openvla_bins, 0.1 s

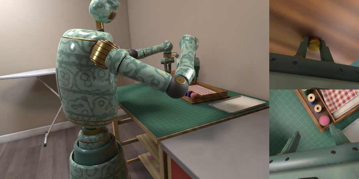R 289 -55 1027, 13 80 59, 99 -5 -14, 80. L 273 -141 1529, 8 96 26, -79 22 -58, 31. Base. Camera 1164, -8 -96 -26

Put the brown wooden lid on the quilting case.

128 128 128 128 128 128 186 127 123 126 128 128 128 48 128 128 128
